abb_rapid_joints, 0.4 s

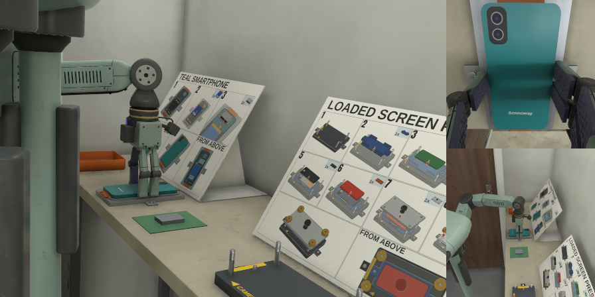R joints -23 101 79 111 76 96 -22, 603 -248 28, 0 0 -100, -92 -39 0, 72. Torso joints 571. Base. Camera -461 -249 333, 97 -16 -19, -15 -99 8
MoveAbsJ [-23.4,101.1,79.1,110.5,75.8,95.9,-22.1], vmax, fine, tool0;
g_MoveTo 72.4;
Set_torso [571.2];
Set_base [0.0,0.0,0.0];

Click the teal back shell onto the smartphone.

MoveAbsJ [-23.5,101.3,79.1,110.7,75.6,95.9,-22.1], vmax, fine, tool0;
g_MoveTo 61.7;
Set_torso [570.2];
Set_base [-0.1,-0.1,0.0];
